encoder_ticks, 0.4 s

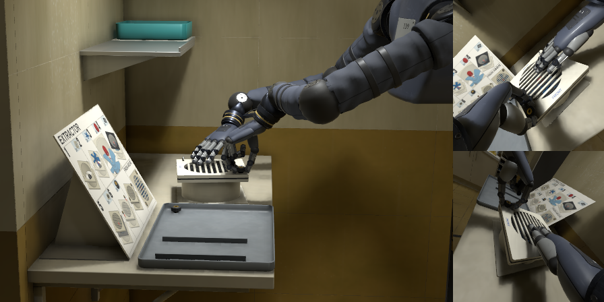R joints 20 51 -30 81 96 -52 -57, 521 -298 52, 5 20 -98, 61 77 19, 29, tips 56 104 74, 27 143 97, 4 153 102, -18 145 98, -40 123 85. L joints 62 1 -92 87 26 -77 80, 489 -133 99, 0 0 -100, -97 23 0, 17, tips 16 -31 124, 24 -63 125, 6 -63 125, -10 -40 60, -20 -39 54. Torso joints 780. Camera 710 1782 563, -9 -97 -21, -100 9 1
2274,2623,1706,2974,3145,1461,1401,29,56,104,74,27,143,97,4,153,102,-18,145,98,-40,123,85,2753,2065,997,3041,2341,1171,2954,17,16,-31,124,24,-63,125,6,-63,125,-10,-40,60,-20,-39,54,780

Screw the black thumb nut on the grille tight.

2290,2620,1685,2964,3120,1447,1426,14,56,104,74,27,143,97,3,139,115,-18,143,99,-40,123,86,2844,2148,931,3020,2639,1541,2417,2,17,-48,118,23,-54,122,6,-55,121,-10,-40,58,-21,-40,52,779
